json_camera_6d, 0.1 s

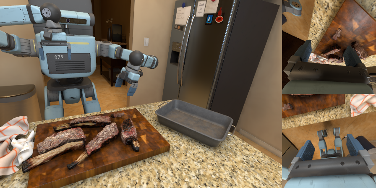R -378 -166 707, -7 92 38, -89 11 -44, 94. L -89 -26 840, -39 88 27, 67 47 -57, 94. Camera 1386, 7 -92 -38
{"right": {"position": [-0.378, -0.166, 0.707], "rotation": [0.449, 0.374, -0.812, -0.891, 0.112, -0.441], "gripper": 0.094}, "left": {"position": [-0.089, -0.026, 0.840], "rotation": [0.630, 0.036, 0.776, 0.674, 0.470, -0.569], "gripper": 0.094}}

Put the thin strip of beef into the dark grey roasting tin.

{"right": {"position": [-0.378, -0.166, 0.707], "rotation": [0.449, 0.374, -0.812, -0.891, 0.112, -0.441], "gripper": 0.094}, "left": {"position": [-0.103, -0.016, 0.826], "rotation": [0.737, 0.001, 0.675, 0.609, 0.430, -0.666], "gripper": 0.094}}
